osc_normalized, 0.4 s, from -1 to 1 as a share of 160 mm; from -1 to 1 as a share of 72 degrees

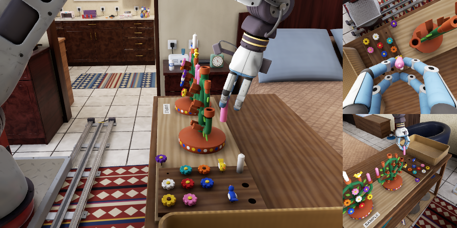R 828 211 238, -23 9 -97, 40 92 -1, 12, tips 18 -14 146, 18 14 146, -18 6 143, -18 -6 143. Base. Camera 652 -433 512, 3 90 -42, 100 -4 -1

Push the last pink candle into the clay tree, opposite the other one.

[-0.134, 0.300, 0.117, -0.004, -0.001, -0.076, 1.00, 0.000, 0.000, 0.000, 0.000, 0.000, 0.000, 0.000, 0.000, 0.000, 0.000, 0.000, 0.000, 0.000, 0.000, 0.000]
